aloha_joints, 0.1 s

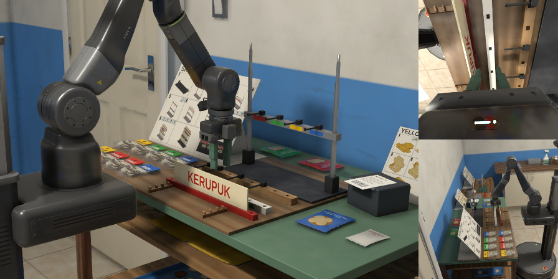R joints 3 40 105 0 35 -94, 456 -89 104, -1 0 -100, 100 1 -1, 34. Torso joints 532. Base. Camera -607 -1383 617, 60 76 -26, 78 -62 1
[0.059, 0.701, 1.841, 0.000, 0.605, -1.643, 0.31, 0.532, 0.000, 0.000, 0.000]

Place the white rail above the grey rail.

[0.053, 0.791, 1.823, 0.001, 0.529, -1.637, 0.31, 0.532, 0.000, 0.000, 0.000]
